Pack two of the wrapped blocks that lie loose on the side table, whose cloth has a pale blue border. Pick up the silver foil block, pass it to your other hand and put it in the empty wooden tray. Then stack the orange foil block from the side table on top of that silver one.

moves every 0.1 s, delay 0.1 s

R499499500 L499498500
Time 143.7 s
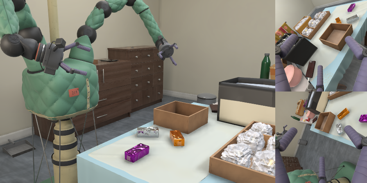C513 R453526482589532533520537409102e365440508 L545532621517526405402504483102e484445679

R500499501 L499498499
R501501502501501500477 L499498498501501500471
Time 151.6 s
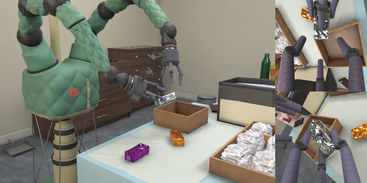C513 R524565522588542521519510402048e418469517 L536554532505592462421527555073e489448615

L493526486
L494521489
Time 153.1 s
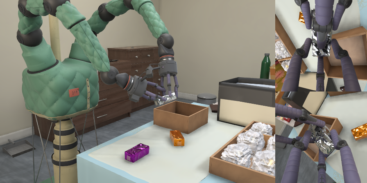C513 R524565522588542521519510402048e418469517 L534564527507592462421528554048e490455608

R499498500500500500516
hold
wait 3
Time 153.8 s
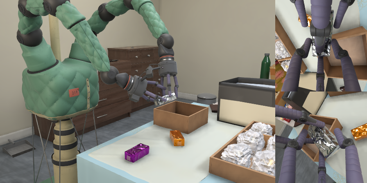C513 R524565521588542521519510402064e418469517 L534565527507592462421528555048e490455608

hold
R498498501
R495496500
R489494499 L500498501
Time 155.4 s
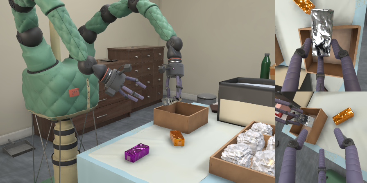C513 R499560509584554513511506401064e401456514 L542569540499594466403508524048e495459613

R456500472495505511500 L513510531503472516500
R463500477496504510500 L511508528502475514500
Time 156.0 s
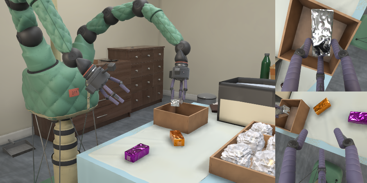C513 R482561497575566503504500400064e390448513 L547574552490594467402485485048e501464619

hold
hold
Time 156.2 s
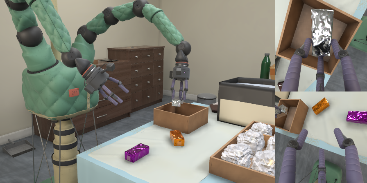C513 R482561497575566502503500400064e389448513 L548574553490594467403484483048e501465620

hold
R499498501
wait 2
R499498502
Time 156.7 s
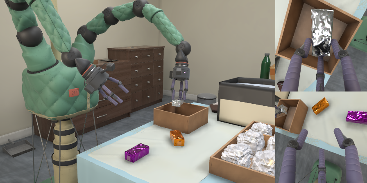C513 R482561497575566502504499400064e389448513 L548575553490594467403484483048e501465620

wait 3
L499503501500499501500
L499509501501499501500
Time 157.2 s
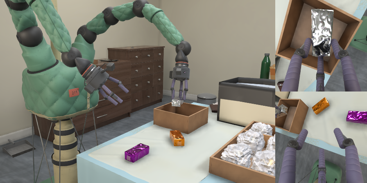C513 R482561497575566502504499400064e389448513 L548575553490594467403484483048e501465620

L498519502502498500500
L498527502503498500500
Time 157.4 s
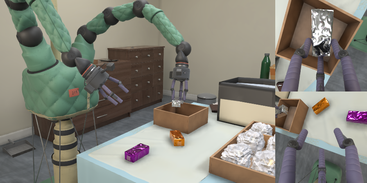C513 R481561497575566502504499400064e389448513 L548576553490594468403483482048e501466620

L498533503
L499536502502498500500
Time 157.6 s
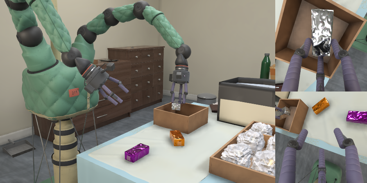C513 R482561497575566502504499400064e389448513 L548580553490595469403483481048e502468619

L499536502
L499533502
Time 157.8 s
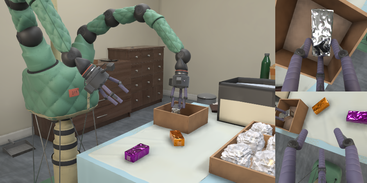C513 R482561497575566502504499400064e389448513 L548586554490595470404483480048e503473618

L499527502
L499520501
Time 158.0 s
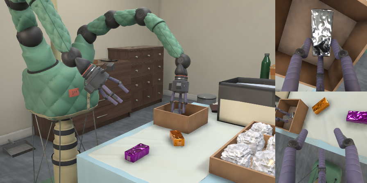C513 R482561497575566502504499400064e389448513 L547592554490595471404483479048e504477617

L499512500
L499506500
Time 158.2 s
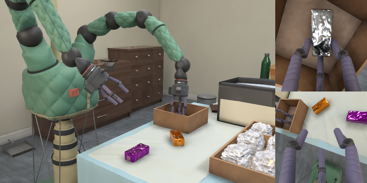C513 R482561497575566502504499400064e389448513 L547597554490595471404483479048e505480616

hold
hold
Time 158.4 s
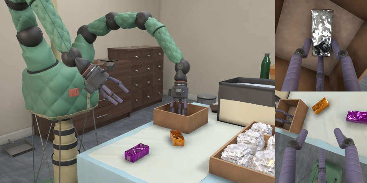C513 R482561497575566502504499400064e389448513 L547598554490595471404483479048e505482616

L500499501500500500516
hold
hold
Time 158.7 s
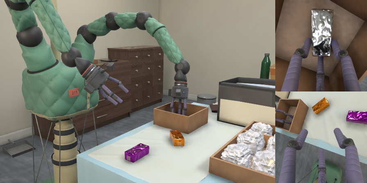C513 R481561497575566502504499400064e389448513 L547598554490595471404484479048e505482616

hold
hold
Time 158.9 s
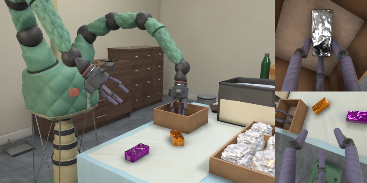C513 R481561497575566502504499400064e389448513 L547599554490595471404484479052e505482616

hold
L499497500
